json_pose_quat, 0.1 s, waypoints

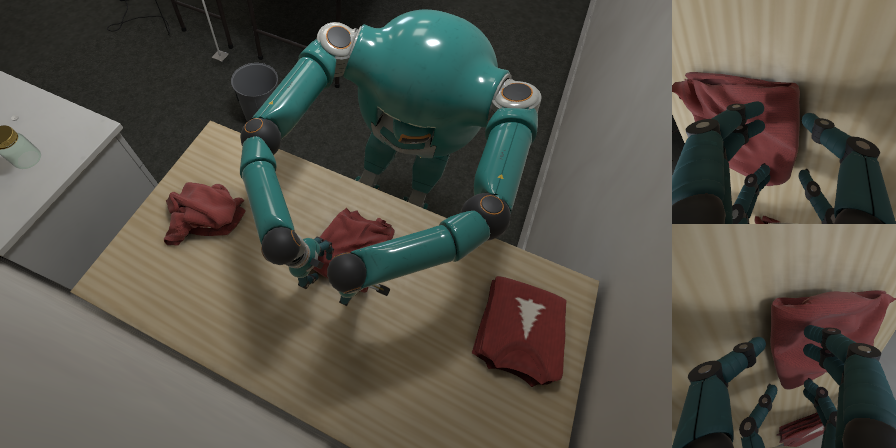R 583 -44 52, -28 18 -94, -96 0 29, 42, tips 0 -29 145, 12 30 146, -12 30 146. L 579 53 55, -29 1 -96, 96 -2 -29, 41, tips 0 29 145, 12 -30 146, -12 -29 146. Base. Camera 868 126 950, -41 -18 -90, -43 90 1
{"right": {"position": [0.583, -0.044, 0.052], "rotation": [0.041, 0.687, -0.707, -0.165], "gripper": 0.042, "thumb": [0.000, -0.029, 0.145], "index": [0.012, 0.030, 0.146], "middle": [-0.012, 0.030, 0.146]}, "left": {"position": [0.579, 0.053, 0.055], "rotation": [0.106, -0.706, -0.693, 0.099], "gripper": 0.041, "thumb": [0.000, 0.029, 0.145], "index": [0.012, -0.030, 0.146], "middle": [-0.012, -0.029, 0.146]}, "base": [0.000, 0.000, 0.000]}

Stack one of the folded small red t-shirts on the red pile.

{"right": {"position": [0.583, -0.044, 0.032], "rotation": [0.040, 0.686, -0.707, -0.166], "thumb": [0.000, -0.031, 0.145], "index": [0.012, 0.031, 0.146], "middle": [-0.012, 0.031, 0.146]}, "left": {"position": [0.579, 0.053, 0.035], "rotation": [0.102, -0.709, -0.692, 0.095], "gripper": 0.044, "thumb": [0.000, 0.031, 0.145], "middle": [-0.012, -0.030, 0.147]}, "base": [0.001, 0.000, 0.000]}
